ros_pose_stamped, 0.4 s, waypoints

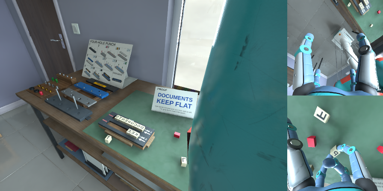R 67 -532 43, 0 -1 -100, 93 -38 1, 73, tips 0 -104 100, 17 0 124, 0 -17 79, -17 0 124. L 348 -67 477, 0 0 -100, 0 -100 0, 126, tips 0 73 123, 73 0 123, 0 -73 123, -73 0 123. Base. Head -60 32. Camera 120 -78 466, 42 -73 -53, -87 -50 0
right_pose: {position: {x: 0.0668, y: -0.5322, z: 0.0431}, orientation: {x: 0.829, y: 0.559, z: 0.000, w: 0.004}}
right_gripper: {position: 0.0729}
right_thumb: {thumb_x: 0.0000, thumb_y: -0.1037, thumb_z: 0.1005}
right_index: {index_x: 0.0168, index_y: 0.0000, index_z: 0.1243}
right_middle: {middle_x: 0.0000, middle_y: -0.0174, middle_z: 0.0792}
right_ring: {ring_x: -0.0170, ring_y: 0.0000, ring_z: 0.1242}
left_pose: {position: {x: 0.3476, y: -0.0668, z: 0.4774}, orientation: {x: -1.000, y: 0.000, z: 0.001, w: 0.000}}
left_gripper: {position: 0.1261}
left_thumb: {thumb_x: 0.0000, thumb_y: 0.0727, thumb_z: 0.1231}
left_index: {index_x: 0.0728, index_y: 0.0000, index_z: 0.1231}
left_middle: {middle_x: 0.0000, middle_y: -0.0728, middle_z: 0.1231}
left_ring: {ring_x: -0.0728, ring_y: 0.0000, ring_z: 0.1231}
base: {forward: 0.0000, left: 0.0000, turn_left: 0.000}
head: {pan: -1.048, tilt: 0.560}

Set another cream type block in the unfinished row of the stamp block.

right_pose: {position: {x: 0.0692, y: -0.5306, z: 0.0484}, orientation: {x: 0.820, y: 0.572, z: 0.000, w: 0.004}}
right_gripper: {position: 0.0728}
right_thumb: {thumb_x: 0.0000, thumb_y: -0.1043, thumb_z: 0.1009}
right_index: {index_x: 0.0087, index_y: 0.0000, index_z: 0.1214}
right_middle: {middle_x: 0.0000, middle_y: -0.0172, middle_z: 0.0797}
right_ring: {ring_x: -0.0087, ring_y: 0.0000, ring_z: 0.1214}
left_pose: {position: {x: 0.3477, y: -0.0668, z: 0.4774}, orientation: {x: -1.000, y: 0.000, z: 0.000, w: 0.000}}
base: {forward: -0.0001, left: 0.0000, turn_left: 0.000}
